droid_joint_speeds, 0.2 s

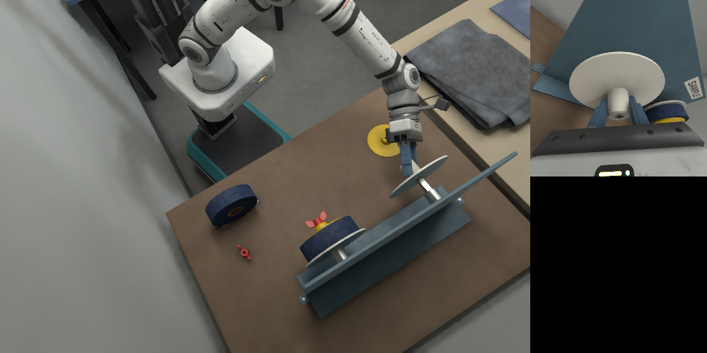R joints -21 41 91 -93 57 71, 771 74 969, 70 -62 -34, -15 -60 79, 36. Torso joints 420. Camera 804 -323 1729, -34 18 -92, 69 71 -12

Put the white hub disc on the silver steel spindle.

[0.09, 0.17, -0.35, 0.09, -0.07, -0.23, 1.00, 0.000]
